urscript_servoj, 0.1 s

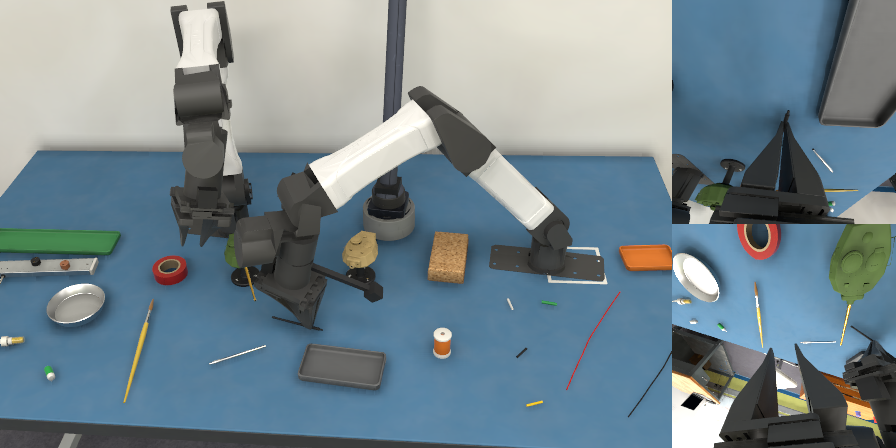R joints 21 -19 115 66 104 -13, 281 -270 150, 37 -12 -92, -48 83 -30, 28. L joints 56 40 72 58 79 -42, 306 -75 20, -6 -24 -97, 99 -17 -2, 4. Camera 1135 231 897, -76 -23 -61, -24 97 -6
servoj([0.3667, -0.3328, 2.0096, 1.1468, 1.8174, -0.2356]) # right
rq_move(160) # right
servoj([0.9850, 0.7007, 1.2607, 1.0147, 1.3871, -0.7338]) # left
rq_move(243) # left

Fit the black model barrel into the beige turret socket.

servoj([0.9833, 0.6735, 1.2464, 1.0345, 1.3877, -0.6445]) # left
rq_move(255) # left
